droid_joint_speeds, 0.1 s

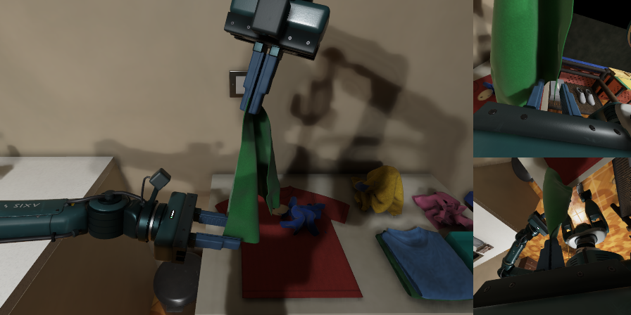R joints 130 13 -106 73 -28 92 76, 405 12 1304, -28 26 -92, -33 -93 -17, 2. L joints 79 61 -104 125 -9 20 -104, 356 34 1085, 6 -98 -21, -100 -7 1, 31. Torso joints 480. Base. Head 5 36. Camera 116 7 1424, 81 7 -59, 9 -100 0

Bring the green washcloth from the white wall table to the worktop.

[0.00, 0.00, 0.00, 0.00, 0.00, 0.00, 0.00, 0.97, 0.00, 0.00, 0.00, 0.00, 0.00, 0.00, 0.00, 0.78, 0.000, 0.000, 0.000, 0.00, 0.00, 0.00]
